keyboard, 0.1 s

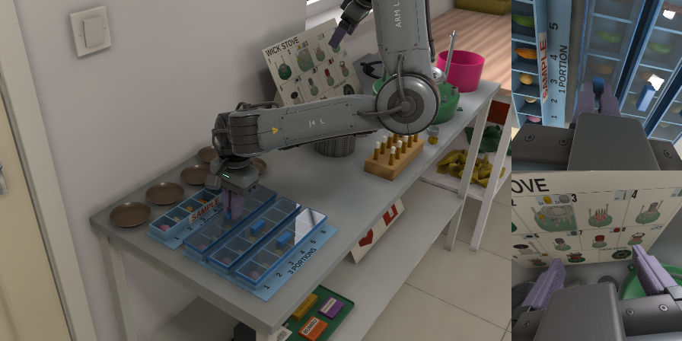R 253 483 1504, -34 87 35, 53 -12 84, 94. L -51 689 923, -5 100 4, 79 7 -61, 12. Base. Camera 739, 0 53 84, 100 0 0

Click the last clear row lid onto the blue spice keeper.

L> f1 k1 l1 x12
